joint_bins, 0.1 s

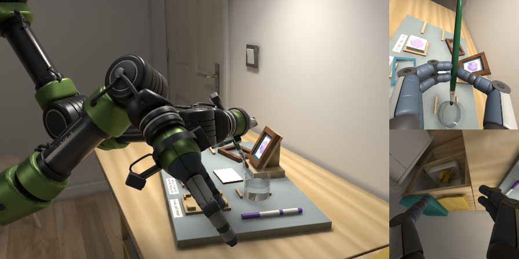R joints 5 0 132 -46 -95 -103, 502 -350 1021, 48 -14 -87, 4 99 -14, 92, tips 0 -55 145, 12 54 146, -12 54 146. L joints -40 29 71 -80 -78 -155, 635 45 1010, 27 83 -49, 92 -8 37, 6, tips 0 12 129, 12 -12 131, -12 -12 131. Torso joints 639. Base. Camera 384 -812 1310, 17 94 -30, 98 -18 -2

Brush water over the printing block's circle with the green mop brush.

128 128 128 128 128 128 186 128 128 128 128 128 128 128 128 128 127 131 118 126 128 135 0 128 128 128 128 128 128 128 128 128 128 128 128 128
